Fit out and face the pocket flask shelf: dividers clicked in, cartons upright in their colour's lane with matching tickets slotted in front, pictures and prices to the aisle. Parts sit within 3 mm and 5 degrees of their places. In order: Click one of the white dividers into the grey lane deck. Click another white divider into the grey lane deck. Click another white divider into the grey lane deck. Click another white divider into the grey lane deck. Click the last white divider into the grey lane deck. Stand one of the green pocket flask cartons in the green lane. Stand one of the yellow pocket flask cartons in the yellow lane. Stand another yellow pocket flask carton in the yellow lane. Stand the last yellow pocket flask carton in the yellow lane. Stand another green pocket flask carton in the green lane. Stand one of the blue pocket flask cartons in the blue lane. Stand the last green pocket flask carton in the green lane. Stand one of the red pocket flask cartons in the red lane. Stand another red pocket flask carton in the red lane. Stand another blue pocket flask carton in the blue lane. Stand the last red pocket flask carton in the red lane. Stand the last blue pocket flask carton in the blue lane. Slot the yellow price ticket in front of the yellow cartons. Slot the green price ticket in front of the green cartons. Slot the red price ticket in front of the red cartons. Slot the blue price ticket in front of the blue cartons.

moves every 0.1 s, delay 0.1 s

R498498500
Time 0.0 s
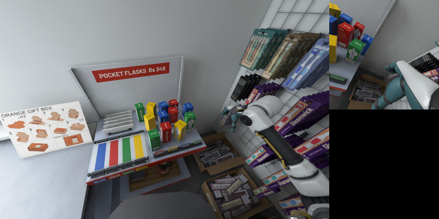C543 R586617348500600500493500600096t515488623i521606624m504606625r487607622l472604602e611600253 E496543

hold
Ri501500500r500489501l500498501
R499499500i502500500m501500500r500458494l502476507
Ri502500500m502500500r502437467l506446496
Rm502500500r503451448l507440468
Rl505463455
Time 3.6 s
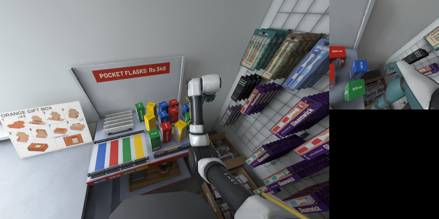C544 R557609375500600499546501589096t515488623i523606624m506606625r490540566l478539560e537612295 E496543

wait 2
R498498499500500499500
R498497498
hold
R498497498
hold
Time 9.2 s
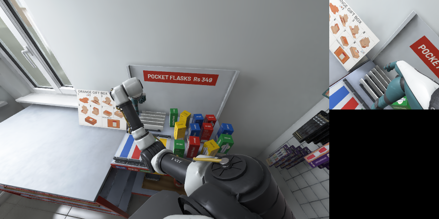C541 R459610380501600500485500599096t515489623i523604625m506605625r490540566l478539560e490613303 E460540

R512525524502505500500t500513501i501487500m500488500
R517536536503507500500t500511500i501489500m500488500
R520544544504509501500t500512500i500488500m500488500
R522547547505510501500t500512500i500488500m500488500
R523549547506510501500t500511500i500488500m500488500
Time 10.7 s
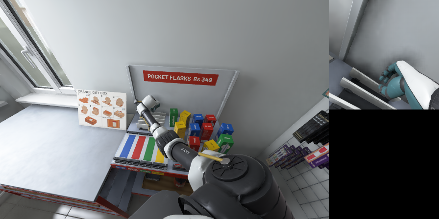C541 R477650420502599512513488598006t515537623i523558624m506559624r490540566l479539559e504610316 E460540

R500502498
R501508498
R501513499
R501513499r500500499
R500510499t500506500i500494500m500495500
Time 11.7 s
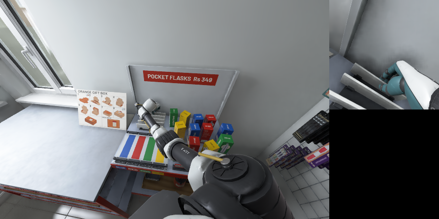C541 R477657420502599512513488598002t515538626i524554627m506554626r490540566l479539559e504610316 E460540

Rt501510496i499496498m500497498r500500497l500500497
hold
Ri499495498m500497498r500500497
R500497499r500500497l501501498
R500491499
R500482498r500500497l501501498
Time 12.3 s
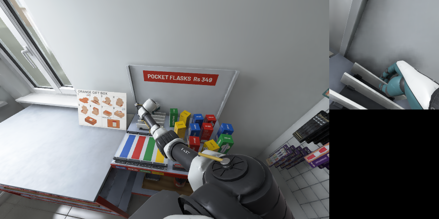C541 R477658420502599512513488598001t515539624i524554626m507555625r490540562l479539556e504610316 E460540

R499467497500499500500
R498456494500497500500r500501497l500500498
R495449485500491500500
R492449474500485500500
R489454463499479500500t502508497r499501499l500501499
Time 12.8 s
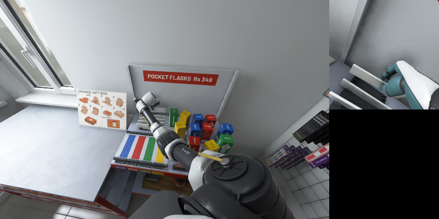C541 R476642418501599512508488599001t515539624i524554626m507555625r490541558l479540553e506611315 E460540

R488462455499475500500
R487476448499471500500
R487490446499469499500r500502499
R488503445498468499500
R490510445498469500500
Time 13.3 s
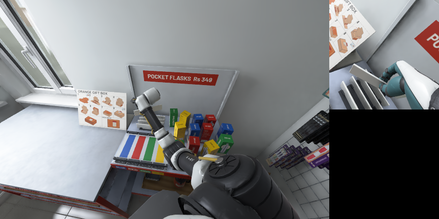C541 R470627396497599511465488593001t515539624i524554626m507555625r490542557l478541552e514621307 E460540

R492515445498469500500
R494517445498469499500
R495520446498469499500
R496523447498469500500
R498525449498469500500
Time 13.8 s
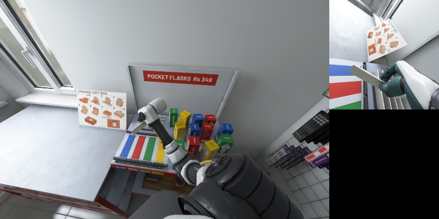C541 R466634369494600507422491563001t515539624i524554626m507555625r490543557l478541552e526630296 E460540

R500526452499471499500
R500524460499475499500
R500522468499479500500
R500517480499485500500
R500512491499491500500
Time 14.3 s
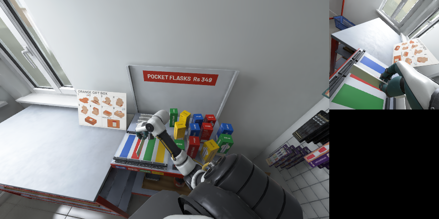C541 R466647348493600502403493521001t515539624i524554626m507555625r490543557l478541552e536634287 E460540

R499507497
hold
hold
hold
hold
hold
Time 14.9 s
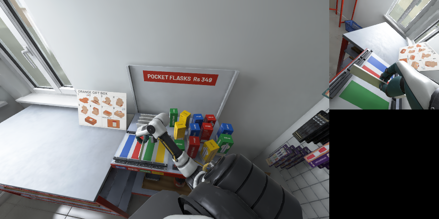C541 R466651346493600501401493514001t515539624i524554626m507555625r490543557l478541552e537634286 E460540

hold
R499498500
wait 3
R500500500499502500500
R500501500498503500500
R500501500498504500500
R499500500499503500500
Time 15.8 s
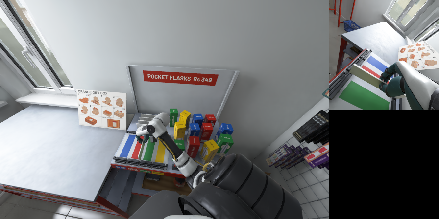C541 R466651346493600500402493516001t515539624i524554626m507555625r490543557l478541552e537634286 E460540

R499501500499502500500
R499502500498501500500
R500505500
R500507500
R500505501
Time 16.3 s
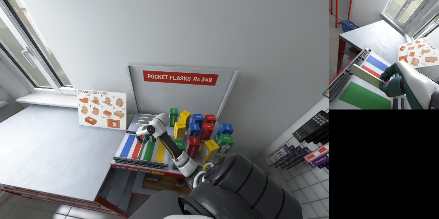C541 R466653346493600497402493519001t515539624i524554626m507555625r490543557l478541552e538634286 E460540

R500501502t503508498i498494498
R499501501502500500500
R499504499503500500500
R499506497503500500500
R500505497503500499500
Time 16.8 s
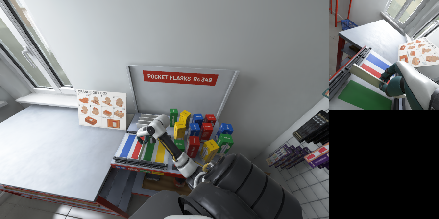C541 R466655347493600499402493519001t516538624i524554626m507555625r490543557l478541552e537635285 E460540

R500503498
hold
hold
hold
R499499499t503518493i498490496m499492497r500499501l500500501
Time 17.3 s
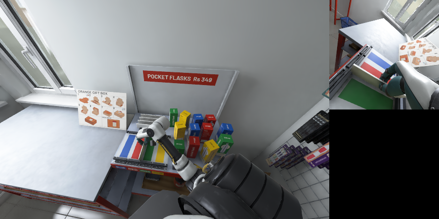C541 R467657347493600501402493519001t515538624i524554626m507555625r490543557l478541552e537635282 E460540

R499501499t505531485i496484492m498486493
R499504499t506539477i495479489m498482489
R500507499r500501499l500500499
R500510500500500500500t508538478m500482490
R501513499m499482490
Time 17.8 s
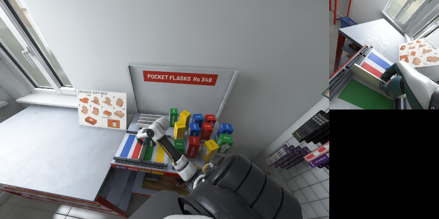C541 R466658347493600502402493519000t515540624i523553625m506554624r490543557l478541552e537636283 E460540

R501514499r500500499
Rt506538478
R500512500
R500509500
R500504500
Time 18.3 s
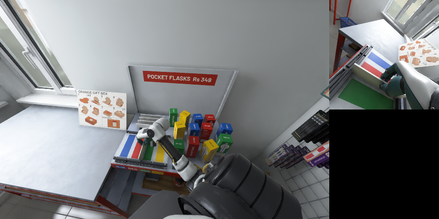C541 R466658348492600502402492519000t515540624i523553625m505554624r490543556l478541551e537636283 E460540

R500500500
R500498500
R499497500
hold
R499497500
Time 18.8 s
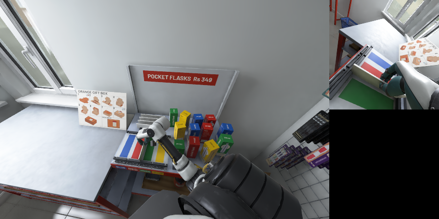C541 R467658347493600501402493519000t515540624i523553625m505554625r490543556l478541551e537635282 E460540

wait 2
R499498500t503521491i498490496m500490495
R499499500t500501500i500500501m500499500
Rt500498500i500502500m500502500
Rt500497500i500504500m499504500
Rt500495499i500509500m500506499r500499502l500500501
Rt500495500i500506500m500505500r500498504l501499504
Rt500497500m501502500r500499503l500499503
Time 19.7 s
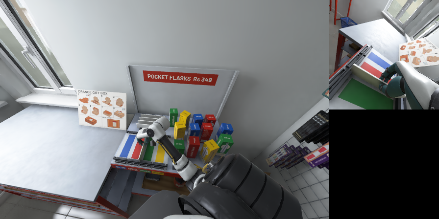C541 R466658347493600501402493519008t515536624i523558626m505559625r490542557l478541552e537635282 E460540

R500495498500501500500i500500499r500499506l501498504
R500488498500503500500l501498503
R499477503500509500500r500499505l501499503
R498466510500518500500r500500502
R499462521500526500500r500500502l500500502
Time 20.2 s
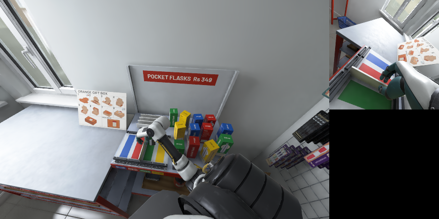C541 R466654347493600502403493524013t515533624i523561625m506561625r490540564l479539557e536635283 E460540

R499463532500530501500
R499470542501532501500
R501479549501534500500
R502491552501534500500
R504501554501533500500
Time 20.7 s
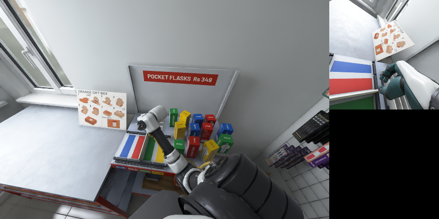C541 R467638364493600505428492568013t515533624i523561625m506561625r490540566l479538559e524633289 E460540

R506510554502533500500
R508515554502533500500
R510517554502532500500
R511517553503530499500
R511516547503527499500
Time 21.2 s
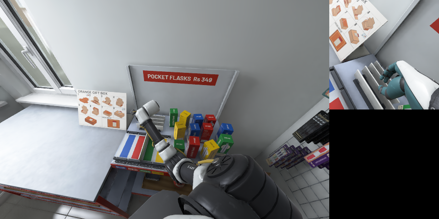C541 R470643392497600509476491597013t515533624i523561625m506561625r490540566l479538559e514626299 E460540

R510515538502523499500
R509511528502517499500
R507507518501511499500
R504503509501506500500
R502501503
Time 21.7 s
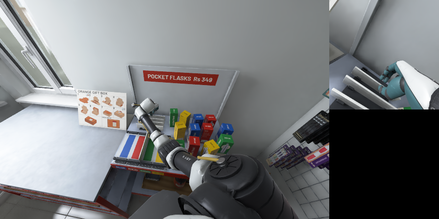C541 R475650410501599512511488599013t515533624i523561625m506561625r490540566l479538559e507617309 E460540

R501499500
hold
hold
R500506499
R500513499
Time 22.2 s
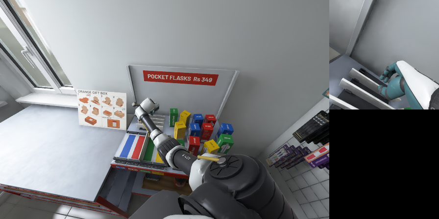C541 R475650412501599512513488598013t515533624i523561625m506561625r490540566l479538559e506617309 E460540

R501515498
R501512498t500504500i500496500m500496500
R501509498
R500505498t500504500i500496500m500496500
R500501498t500504500i500496500m500496500
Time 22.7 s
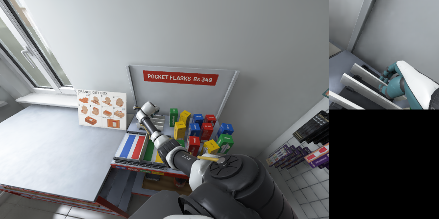C541 R476657412501599512513488598006t515536624i523558625m506557625r490540566l479538559e507617309 E460540

Ri500496500m500496500
R500499499t500499500i500496500m500498500
Rt500501500i500500499
Rt501506498i500499499m500498499r500500499l500501499
Rt501510497i499498499m500497498r500500497l501500497
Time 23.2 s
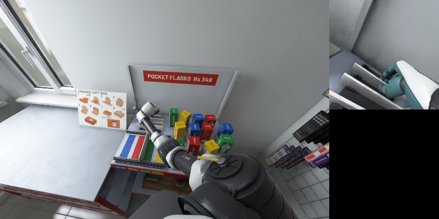C541 R476658412501599512513488598003t515536625i524554625m506554625r490540566l479538559e507617309 E460540

Rt501508497l501501497
Rr500500497
Rr500500497l501500498
R500497498r500500497l500500498
Rr500500497l500500498
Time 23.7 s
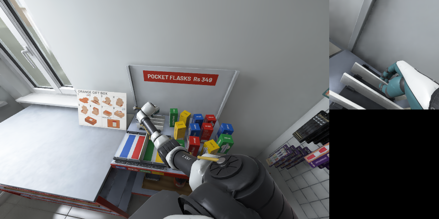C541 R476658412501599512513488598001t515538624i523555625m506555625r490540562l479539555e507617309 E460540

hold
Rr500501497l500501498
hold
hold
R500490498r499501499l500501499
R500479498
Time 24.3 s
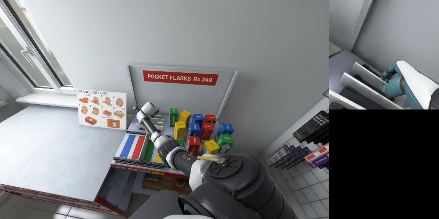C541 R476658411501599512513488598001t515538624i523555625m506555625r491541558l479540552e507618309 E460540

R500462497500497499500
R499449493500493499500
R495442482500485500500
R492444468499478500500
R491454456499471500500
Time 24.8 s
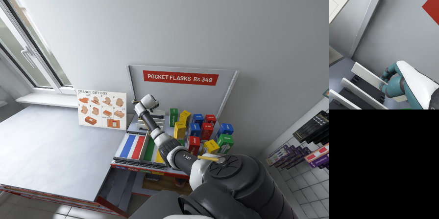C541 R475639408501599512503488599001t515538624i523555625m506555625r490542557l478541552e508618309 E460540

R492466449499467500500
R495485446498466499500
R498499444498465499500
R502512444498465499500
R506519444498464500500
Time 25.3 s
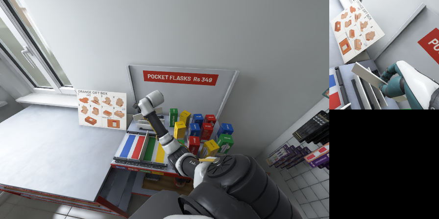C541 R472626385496599510452489587001t515538624i523555625m506555625r490542557l478541552e520625303 E460540

R510524446498465500500
R514527446498466499500
R517530448498468499500
R519532451498470500500t500506499r500501499
R519530459498474500500
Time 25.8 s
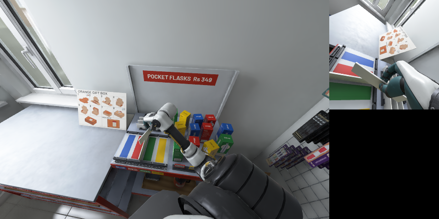C541 R477638358494600505411492545001t515538624i523555625m506555625r490542557l478541552e551628294 E460540

R517525467498479500500
R511518478499486500500
R507512487499492500500
R502505494
hold
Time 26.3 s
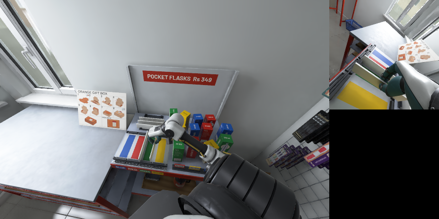C541 R484650343493600502401493514001t515538624i523555625m506555625r490543556l478541552e571621291 E460540

hold
hold
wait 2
R498500500
hold
hold
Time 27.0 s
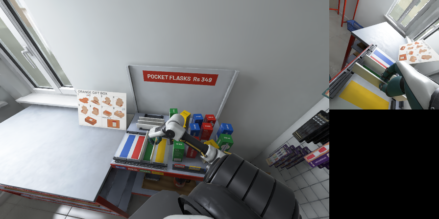C541 R485651343493600501401493514001t515538624i523555625m506555625r490543556l478541552e571621291 E460540

R499499500
hold
Rt500507498i500496499
R499499500499499500500
R500500500497497500500
R500500501496497500500
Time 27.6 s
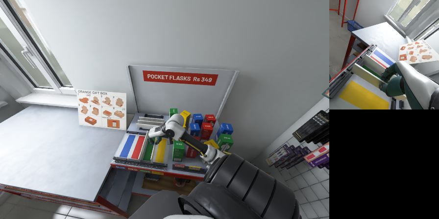C541 R485651343493600500401493513001t515538624i524554625m506555625r490543556l478541552e571621291 E460540

R500500501496497500500
R500500501497498501500
R500501500497499501500
R499503500498500500500
R498506500
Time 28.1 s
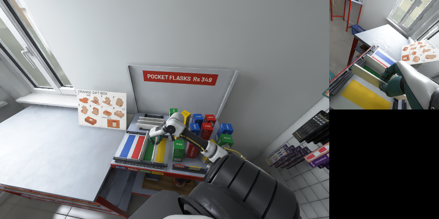C541 R485652344492599493401493510001t515538624i524554625m506555625r490543556l478541552e572619294 E460540

R499507501
R500504502
R500502502
R500504500502500500500
R499507498503500499500
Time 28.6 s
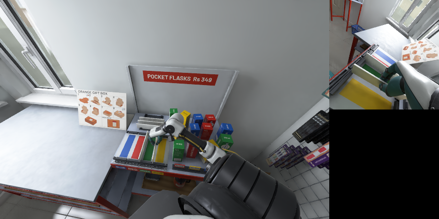C541 R485654345492599494401493510001t515538624i524554625m506554625r490543556l478541552e570620294 E460540

R499509497503500499500
R499508497502500499500
hold
Rt502507498m500497500
hold
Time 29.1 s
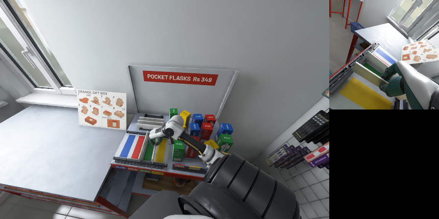C541 R485656344493600498401493510001t514539624i524554625m507555625r490543556l478541552e569622291 E460540

hold
R499497499
R499491498
R499490499
R499492499
hold
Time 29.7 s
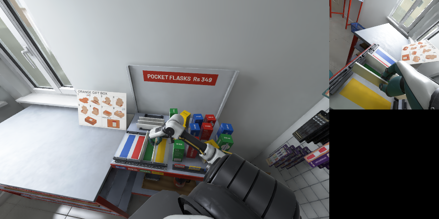C541 R485654344493600497401493510001t515538624i524555625m507555626r490543556l478541552e570621292 E460540

hold
hold
R499497499499502500500
R499497499498503500500
R499497499498503500500
R499498499498502500500t503507498m499496498
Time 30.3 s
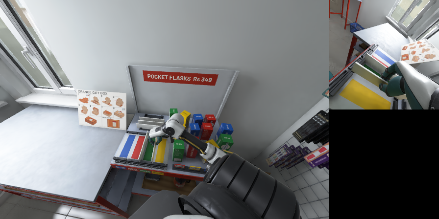C541 R485653344493600496401493512001t515538624i524555625m507555626r490543556l478541552e571620292 E460540

R499500499
R499502500498501500500
R499505500
R499507500
R499506501
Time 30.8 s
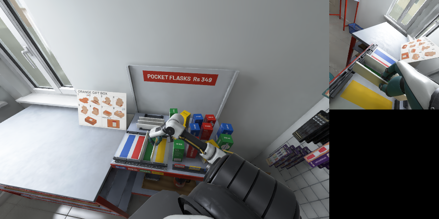C541 R485654344492599493401494515001t515538624i524555625m506555626r490543556l478541552e570621292 E460540

R500503503
R499502502501500500500
R499503499503500500500
R499505497503500500500
R499505497503500500500
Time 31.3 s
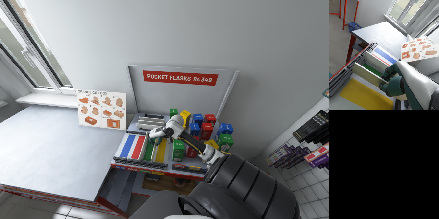C541 R485657345492600495401493514001t515538624i524555625m506554625r490543556l478541552e569622291 E460540

R499503498
R499501498
hold
R499501499
hold
R498501498
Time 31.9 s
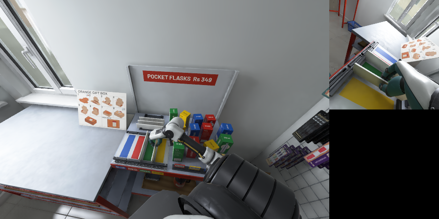C541 R485658344492600498401493514001t515538624i524555625m506554625r490543556l478541552e569623289 E460540

R497501496
R497502496499500500500
R498503497497500500500
R499502499496500500500
R499501499496500500500
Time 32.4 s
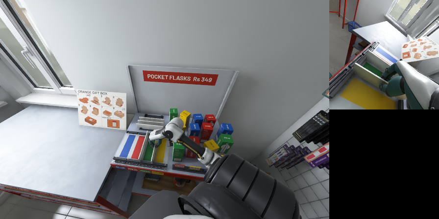C541 R485659343492600495401493514001t515538624i524555625m506555625r490543556l478541552e568624288 E460540

R499501499
hold
hold
Rt503511496i498494498m500495498r500500501
R499502498t505523490i497488495m499489494l500500501
R499505498t507536480i496482491m499483490
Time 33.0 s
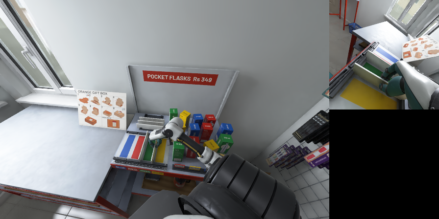C541 R485659343492599493401493515001t515539624i524554625m506554625r490543557l478541552e567624289 E460540

R500508498t507538478i496481490m499482489
R500511499r500500499l501500499
R500514499i497481490
R500515499t506537478i496482491m500482489
R500515499r500501499
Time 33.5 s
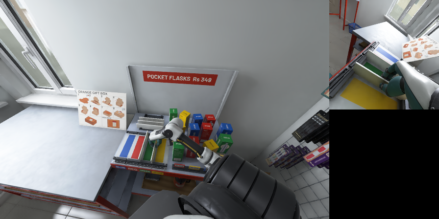C541 R484660344491599494401492514000t514540623i523553625m505554624r490542557l478541552e566625289 E460540

R499513499498500499500
R500509498
R500505497
R499500497i493484492l500501500
R499498497
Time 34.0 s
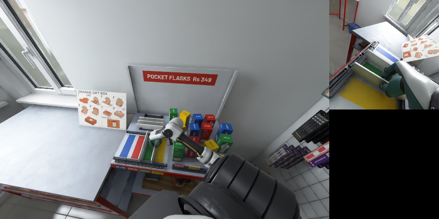C541 R484660344491599493401492515000t516539623i527552624m506553624r490543556l479541551e567624289 E460540

R499497498
Rt507537479i502480490
hold
hold
Rt506537479i499482491m499482489
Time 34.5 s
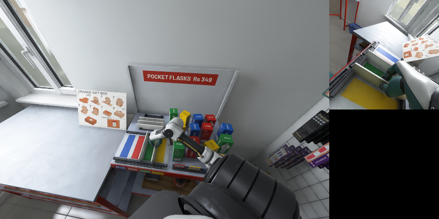C541 R485660343492599492401493514000t514540623i521553624m506553624r490543556l478542551e568624289 E460540

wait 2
R498498498t502520492i500491496m500490495
R498499498t501500500i501500500m501500500
Rt500498500i500502500m500502500
R499500498t500497500i499504500m500504500
Rt500497500i500504500m499504500
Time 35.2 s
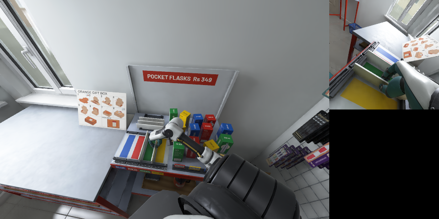C541 R485660343492599493401493514002t514537624i522555625m506555625r490543556l478542551e567624289 E460540

Ri500502500
Ri500501500m500502500r500499502l500499501
R499495500t501499500i501502500m501502500r500498503l500498503
R499488500t501499500r500497504l501498506
R499475499501504500500i502502501r500499506l500499504
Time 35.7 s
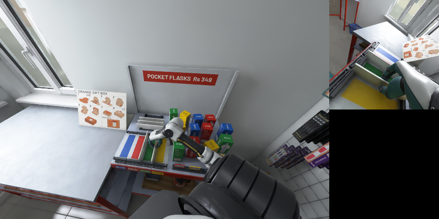C541 R485659343492599492401493515010t515534624i522559625m506560625r490542559l478541553e568624289 E460540

R499461499501510500500m500501501r500499505
R499453504501518500500r500500504l500500502
R497451513502525500500
R493458524503530500500r500500502
R491471535503532500500l501500501
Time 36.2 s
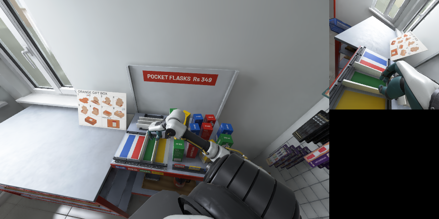C541 R484639347490599497409492541012t515534624i524560626m506561626r490540565l478540558e573618294 E460540

R489485543502533500500
R489494547502533499500
R488500549502533499500l500499501
R488503550502532498500
R489508551502531498500
